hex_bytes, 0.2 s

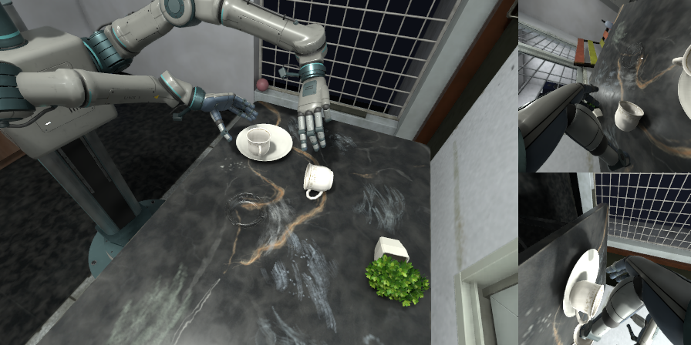R -50 460 609, 69 56 -46, 54 3 84, 93, tips 18 -12 122, 21 107 118, 4 105 123, -13 105 119, -28 102 98. L 153 404 507, 39 89 -22, 36 7 93, 93, tips 19 12 121, 24 -127 106, 4 -104 123, -12 -98 120, -17 -31 89. Camera 546, 1 74 67, 100 -1 0

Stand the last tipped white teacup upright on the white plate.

7AF6187AF80A97F80D00080080080080080080080080080080080080080080080081F6FF8D07947D283A00080080080080080080080080080080080080080E80A7DE
